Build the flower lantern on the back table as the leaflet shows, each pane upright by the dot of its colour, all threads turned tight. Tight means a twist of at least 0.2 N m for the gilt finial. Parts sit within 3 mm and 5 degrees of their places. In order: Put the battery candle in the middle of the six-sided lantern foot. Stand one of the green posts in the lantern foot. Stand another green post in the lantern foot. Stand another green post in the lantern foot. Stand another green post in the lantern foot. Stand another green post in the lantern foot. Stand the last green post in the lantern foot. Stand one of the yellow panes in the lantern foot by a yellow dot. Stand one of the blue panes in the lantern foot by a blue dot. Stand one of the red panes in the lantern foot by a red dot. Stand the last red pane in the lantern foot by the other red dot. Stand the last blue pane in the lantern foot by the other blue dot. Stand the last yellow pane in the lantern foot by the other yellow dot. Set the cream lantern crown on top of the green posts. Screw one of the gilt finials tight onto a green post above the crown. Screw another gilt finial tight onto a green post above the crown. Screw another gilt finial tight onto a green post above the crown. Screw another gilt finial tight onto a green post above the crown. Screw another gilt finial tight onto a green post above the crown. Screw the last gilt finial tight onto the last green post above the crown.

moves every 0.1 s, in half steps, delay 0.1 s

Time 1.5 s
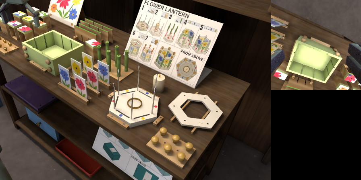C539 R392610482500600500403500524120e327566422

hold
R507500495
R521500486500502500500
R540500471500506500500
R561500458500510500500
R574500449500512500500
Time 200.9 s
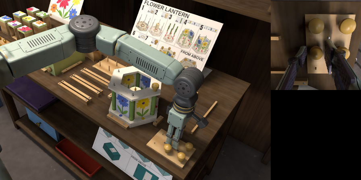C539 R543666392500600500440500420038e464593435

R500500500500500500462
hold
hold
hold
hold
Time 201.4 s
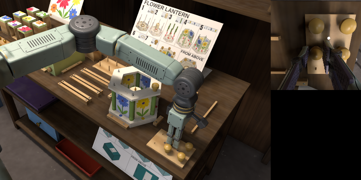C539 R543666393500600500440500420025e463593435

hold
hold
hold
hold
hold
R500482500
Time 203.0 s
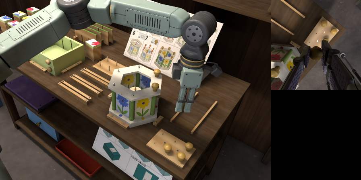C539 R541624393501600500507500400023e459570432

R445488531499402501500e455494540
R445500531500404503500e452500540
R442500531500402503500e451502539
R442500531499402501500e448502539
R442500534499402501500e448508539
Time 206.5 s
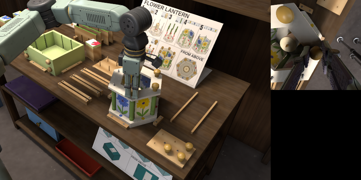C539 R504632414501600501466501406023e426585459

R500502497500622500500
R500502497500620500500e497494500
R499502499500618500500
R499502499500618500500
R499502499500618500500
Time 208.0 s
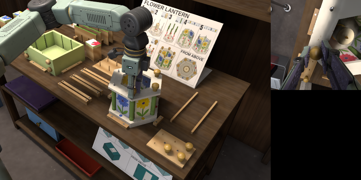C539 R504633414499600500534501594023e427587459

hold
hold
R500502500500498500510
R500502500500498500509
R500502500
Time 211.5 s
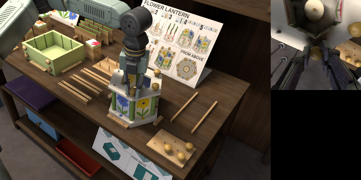C539 R504632414500600501598500482023e424571456

R500500500500550500500e507520504
R500500500500594500500
R501500499500616500500
R501500499500620500500
R501500499500622500500
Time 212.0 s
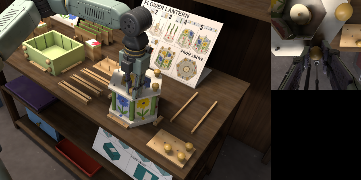C539 R504632414500600501573500432023e424576457

R501500499500620500500
R500500500500622500500e506534505
R500500500500622500500
R499500499500618500500
R499500499500620500500
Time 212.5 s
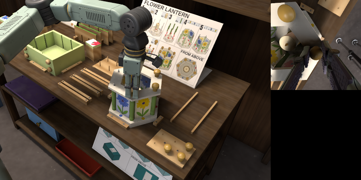C539 R504632414500600500471500404023e426584458

R499500499500620500500e500500500
R499500499500620500500e497492500
R499500499500622500500
R499500499500622500500
R499500499500620500500e499492499
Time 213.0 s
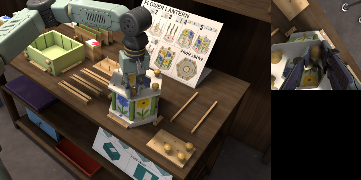C539 R504632414500600500401500484023e426586459

R499500499500622500500
R499500501500622500500
R499500501500622500500e503506500
R499500501500620500500e494486500
R500500500500620500500
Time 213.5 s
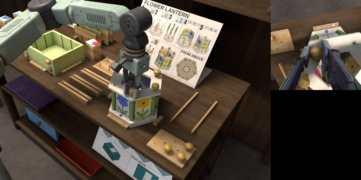C539 R504633414500600500442500582023e426587459

R500500500500622500500
R500500500500612500500
R500500500500570500500
R500500500500526500500
hold
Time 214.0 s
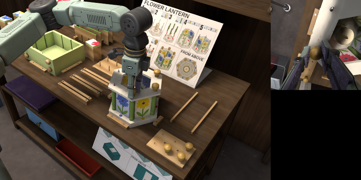C539 R504633414499600500534500594023e427588459

hold
R500500500500500500510
R500500500500500500509
hold
hold
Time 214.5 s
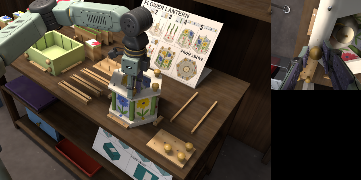C539 R504633414499600500536500593031e427588459

R500500500500492500500
R500500500500452500500
R500500500500406500500
R500500500500384500500
R500500500500380500500
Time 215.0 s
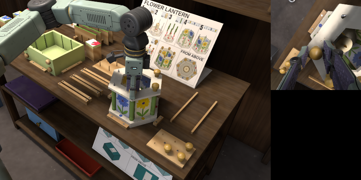C539 R504633414500600500501500600032e427586459

R500500500499382499500
R500500500499378499500
R500500500500380500500
R501500499500378500500
R501500499500380500500
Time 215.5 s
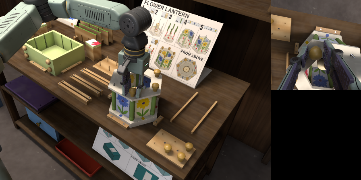C539 R504633414500600500406500535032e425580458

R500500500499380501500
R501498501500380500500
R501500501500378500500
R500500500500378500500e494486497
R499500501500378500500e499496499
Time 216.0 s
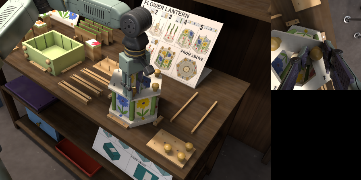C539 R504633414500600500419500441032e424571456

R500500500500378500500e500500500
R500500500500382500500e501504501
R500500500500378500500
R501500501500378500500e500500500
R500498500500380500500e500502500
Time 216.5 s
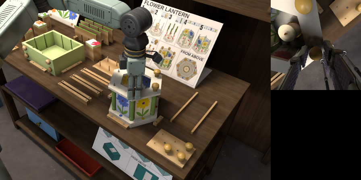C539 R504633414500600501530501404032e423570455

R500500500500382500500e500508503
R499500501501380501500e501504501
R499500501500388500468
R500500500500430500500
R500500500500474500500
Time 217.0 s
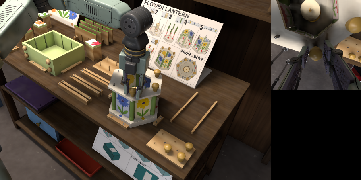C539 R504633414500600500596501471031e423570455

hold
hold
hold
R500500500500510500500
R500500500500550500500
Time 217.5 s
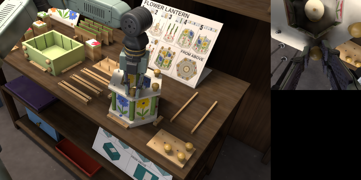C539 R504633414499600500598501482023e423569455

R500500500500594500500
R501500499500616500500
R501500499500622500500e506540511
R501500499500622500500
R500500500500622500500
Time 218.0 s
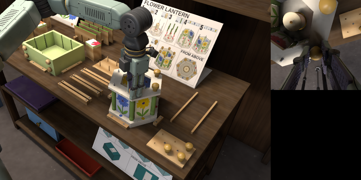C539 R504633414500600501546501411023e424575457

R500500500500620500500
R500502500500622500500
R499502499500618500500
R499502499500620500500
R499502499500624500500
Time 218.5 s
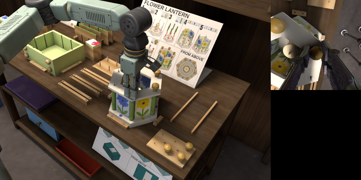C539 R504633414501600500442501419023e426583458

R499502499500624500500
R500502500500620500500e499504501
R499502501500622500500
R499502501500622500500
R499502501500622500500e500502500
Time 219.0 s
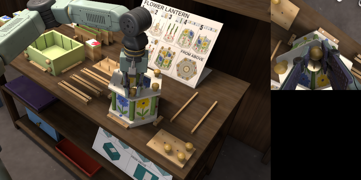C539 R504633414500600500401500517023e426586459

R499502501500622500500e496484499
R499502501500622500500
R499502501500622500500
R499502501500620500500
R499502501500620500500
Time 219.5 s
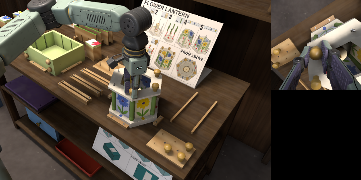C539 R503633414500600499471500596023e426587459

R501502501500614500500
R501502501500570500500
R500502500500528500500
hold
hold
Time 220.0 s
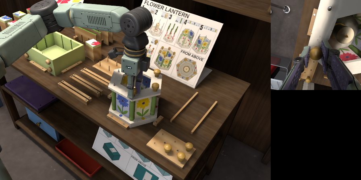C539 R503633414499600500536500593023e427590459

R500502500500498500510
R500502500500498500509
hold
hold
R500498500500492500500
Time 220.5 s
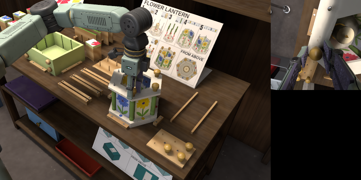C539 R503633414499600500536501593032e427591459

R500500500500450500500
R500500500500406500500e490466499
R501500499500384500500e484442496
R501498499500380500500
R500498500500378500500
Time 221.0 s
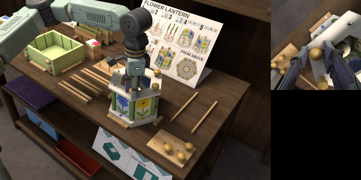C539 R504633414500600500469500595032e426584459

R500500500499378499500
R500500500499380499500
R500500500500380500500e497486497
R501500501500380500500
R503500500500380500500
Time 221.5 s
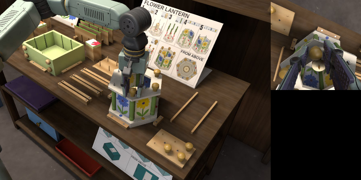C539 R504633414501600500401501514032e424576457

R500500500500378500500
R500500500500378500500
R500500500500378500500e497480494
R500498500500380500500e502510504
R500500500500382500500
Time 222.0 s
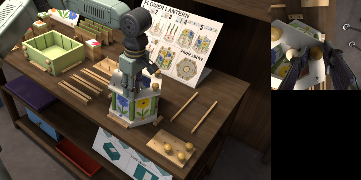C539 R504633414500600501436501423032e423569455

R501500501500382500500e499496499
R500500500500380500500e501506501
R500500500500380500500
R499500501500380500500e500506503
R499498501500382500500e497506503
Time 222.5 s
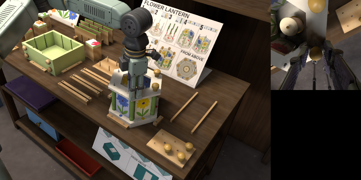C539 R504633414500600501550501413032e424570455

R499500501500380500500e500502500
R500500500500386500468e503504500
R501500499500428500500
hold
R500500500500496500500
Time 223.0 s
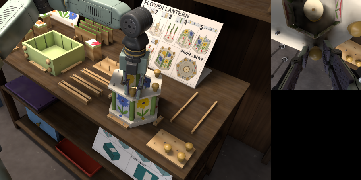C539 R504633414499600500598501482026e424571456

R500500500
hold
R500500500500510500500
R500500500500550500500
R500500500500594500500
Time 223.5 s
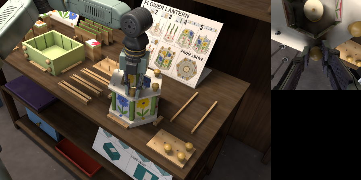C539 R504633414499600500598501480023e424571456

R501500499500616500500
R501500499500620500500e505538510
R500500500500622500500
R500500500500622500500
R499500499500622500500
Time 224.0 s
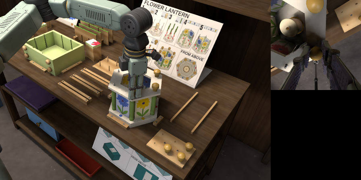C539 R504633414500600501526501403023e425579458

R499500499500620500500
R499500499500620500500
R499500499500620500500
R499500499500622500500
R497500500500622500500e500502500
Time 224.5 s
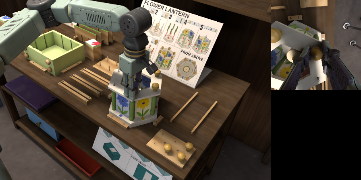C539 R504633414501600500425501434023e426585459

R499500501500622500500e497496500
R499500501500622500500
R499500501500620500500
R499502501500622500500e497492500
R499502501500624500500
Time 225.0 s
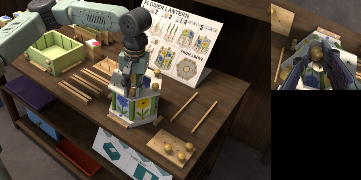C539 R504633414500600499408501538023e426588459

R499502501500614500500
R499502501500590500500
R500500500500558500500
R500500500500492500500
hold
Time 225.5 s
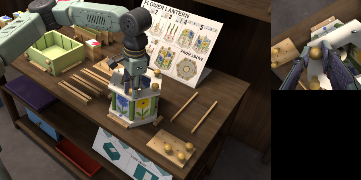C539 R503633414500600499460501591023e426588459

hold
hold
hold
R500498500500532500500e496482499
R500498500500566500500e497478497
R500498500500582500500
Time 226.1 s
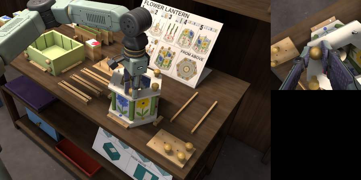C539 R503633414500600499463501593023e426586459

R500498500500582500500
R500498500500566500500
R500498500500548500500
R500500500499530499500
R500500500500516500515
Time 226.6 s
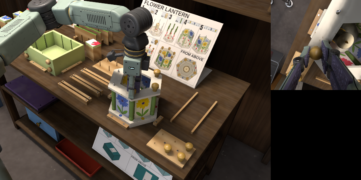C539 R503633414499600500520501598023e427587459

R500500500500508500500
hold
hold
hold
hold
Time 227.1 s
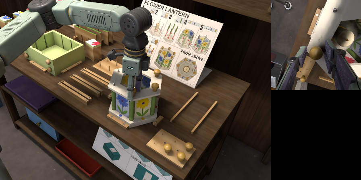C539 R503633414499600499525501597038e427588459

R500496500
R500482500
R501464499500496500500
R507446493500474500500
R515440484500450500500
R530458468500432500500
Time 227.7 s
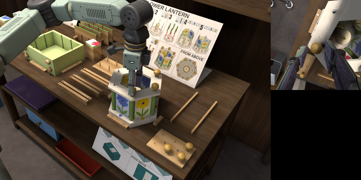C539 R504626414500600499517501599038e427583458

R548484454500418500500
R552500450500414500500
R552502450500412500500
R548502451500412500500
R545506454500414500500
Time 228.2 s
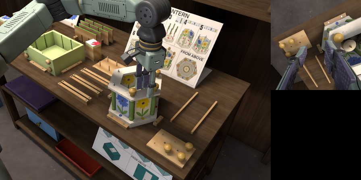C539 R515621402500600499447500585038e440574450

R543512456500412500500
R542518457501412499500
R538530462501410499500
R534542466499412499500
R527552473499412499500
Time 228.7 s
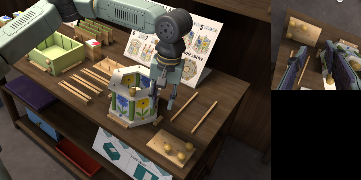C539 R527625391499600500402499520038e451570440

R522558479501414499500
R518564481501414499500
R516568482500414500500
R516572482500420500500
R515572487500432500500
